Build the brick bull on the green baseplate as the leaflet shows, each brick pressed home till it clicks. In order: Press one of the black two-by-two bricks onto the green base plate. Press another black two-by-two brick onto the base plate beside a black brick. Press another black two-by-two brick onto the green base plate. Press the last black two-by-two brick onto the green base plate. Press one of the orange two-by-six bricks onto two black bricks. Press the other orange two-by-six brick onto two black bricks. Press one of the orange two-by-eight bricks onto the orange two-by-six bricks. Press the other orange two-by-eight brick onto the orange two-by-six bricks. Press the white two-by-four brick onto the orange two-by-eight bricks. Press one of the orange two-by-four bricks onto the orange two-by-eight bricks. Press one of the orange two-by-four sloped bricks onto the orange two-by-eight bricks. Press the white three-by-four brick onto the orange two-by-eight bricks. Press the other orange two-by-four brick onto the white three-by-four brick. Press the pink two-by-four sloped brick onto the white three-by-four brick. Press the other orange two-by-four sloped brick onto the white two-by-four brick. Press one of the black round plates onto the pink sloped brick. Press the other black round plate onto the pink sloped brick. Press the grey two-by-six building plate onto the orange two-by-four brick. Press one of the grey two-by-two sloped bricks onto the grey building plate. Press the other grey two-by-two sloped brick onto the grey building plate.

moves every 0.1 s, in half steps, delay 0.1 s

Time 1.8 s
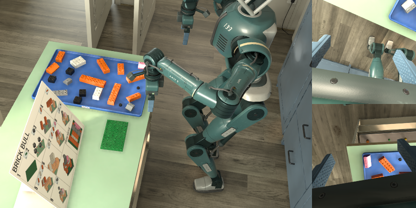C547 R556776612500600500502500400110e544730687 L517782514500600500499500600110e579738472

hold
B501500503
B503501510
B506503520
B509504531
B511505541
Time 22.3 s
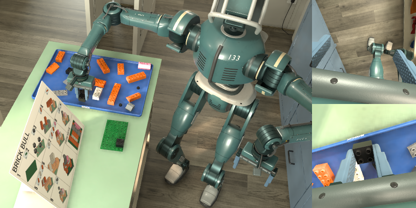C547 R447819541499600500402499519030e471752611 L605782429500600500418500557110e675738456

R571500406501494498500
R562500401500494500500e483498417
R557500398500494500500
R553500394500494500500
R548502393500494500500
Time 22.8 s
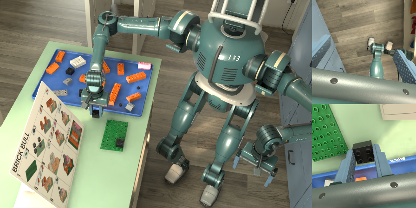C547 R464819516500600502401500514030e468752589 L605782429500600500418500557110e675738456

R544504395500494500500
R538512403500496500500
R532526419500496500500
R518538453
R505542484
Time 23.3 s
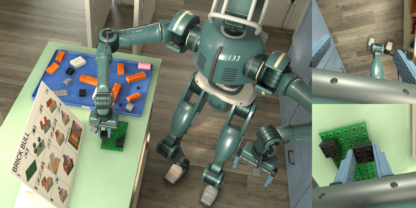C547 R473824493500600503400500510030e471756566 L605782429500600500418500557110e675738456

R500528500
hold
hold
hold
R500502500
R500506500
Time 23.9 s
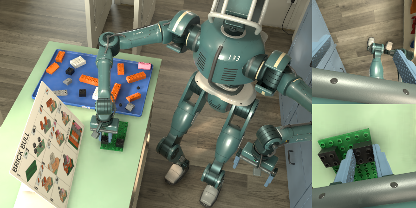C547 R473828493500600502401500510030e471758566 L605782429500600500418500557110e675738456

R500508500
R499506502
R500506500
R500510500
R500514500
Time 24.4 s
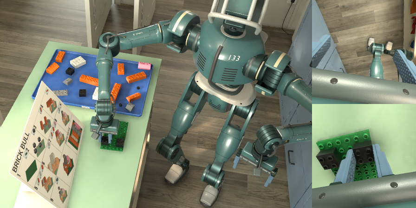C547 R473829493500600502401500510030e471758566 L605782429500600500418500557110e675738456

R500518500
R500524500
R500524500
R500526500500500500500
hold
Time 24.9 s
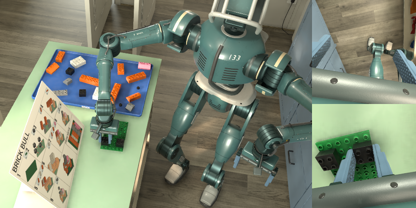C547 R473830493500600501401500510030e472759566 L605782430499600500418500557110e675738456

hold
R500514500
R500502500500500500510
R500500500500500500508
hold
hold
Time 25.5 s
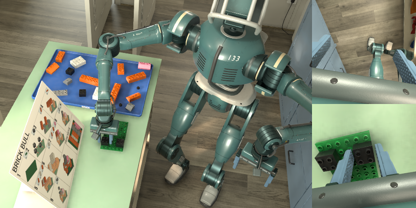C547 R473830493500600501401500510038e471759566 L605782429500600500418500557110e675738456

R500494500
R500476500
R498456506
R493460542500498500500
R487476580500496500505
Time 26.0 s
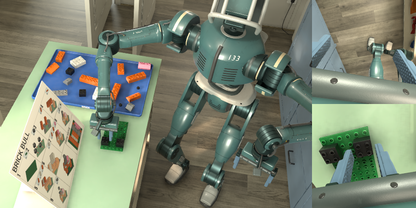C547 R473823496500600501400500509038e470756570 L605782429500600500418500557110e675738456

R477490603500494500500
R473498605501492498500e492486604
R468502609501490498500
R463500605500490500500
R457500603500492500500
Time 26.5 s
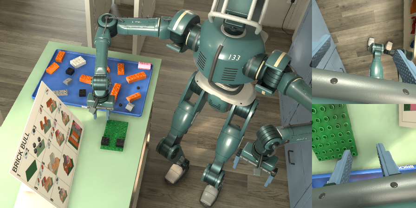C547 R466822521500600501400500503043e468753592 L605782429500600500418500557110e675738456

R452500599501492498500
R448500599501492498500
R444500593500492500500
R438500591500492500500
R435502589500490500500
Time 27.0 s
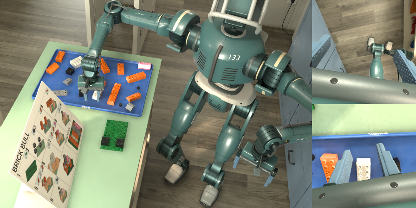C547 R452822547500600500400500495043e473752616 L605782429500600500418500557110e675738456

R439502577500492500500
R450502560500494500500
R470508533
R490516513
R500514500
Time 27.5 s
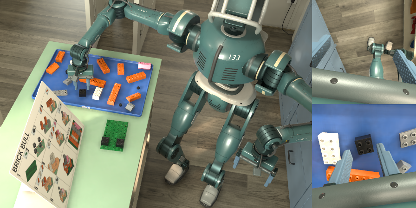C547 R440824562500600499401500490043e477751625 L605782429500600500418500557110e675738456

hold
hold
hold
R500508500
R498516499
R498524499
